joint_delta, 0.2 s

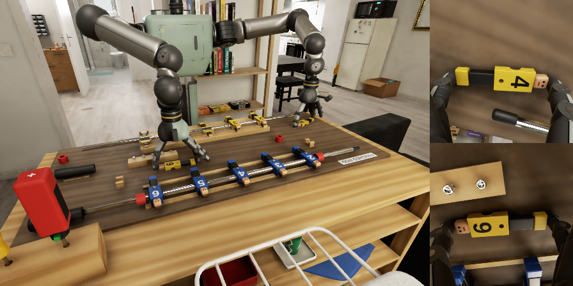R joints 103 19 -120 74 -67 19 60, 630 -157 30, 1 1 -100, 8 100 1, 117, tips 0 -70 147, 23 96 135, 0 65 149, -23 96 135. L joints 116 64 -130 98 -72 8 -132, 496 450 30, 0 1 -100, 29 -96 -1, 114, tips 0 68 148, 23 -92 137, 0 -64 150, -23 -91 139. Torso joints 671. Base. Camera 1250 -247 424, -83 29 -47, 34 94 -2

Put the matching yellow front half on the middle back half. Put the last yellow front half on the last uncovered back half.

R497497499495502500498510t500496498i500508493m500509497r500504497 L490501505497502498498485t500495502i500507504m500510502r500500501 B500500500
